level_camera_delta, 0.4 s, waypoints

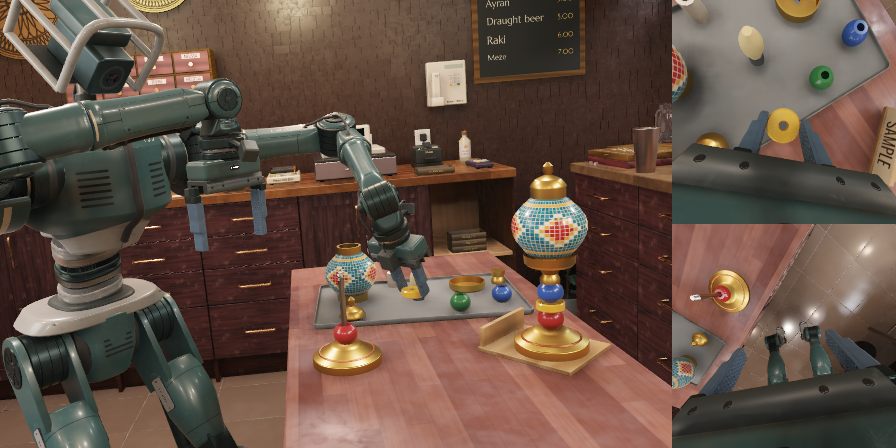R -179 181 949, 0 100 0, -64 0 -77, 110. L 124 361 1186, 28 91 31, 71 2 -70, 44. Base. Camera 430, -2 18 98, 100 8 0

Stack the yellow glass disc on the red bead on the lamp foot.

R500500500 L441438441495549505496 B500500500
